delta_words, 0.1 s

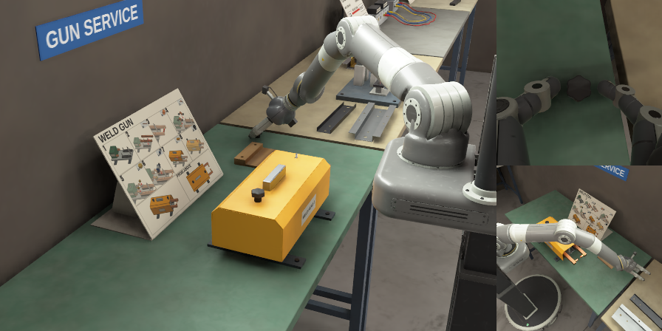R 42 821 2055, -57 70 42, 52 -8 85, 47, tips 0 -36 176, 30 125 157, 0 34 178, -30 125 157. Base. Camera 851, 0 42 91, 100 0 0

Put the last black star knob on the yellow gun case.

R right 0 close 1t500502500i500500500m500497500r500500499 B500500500
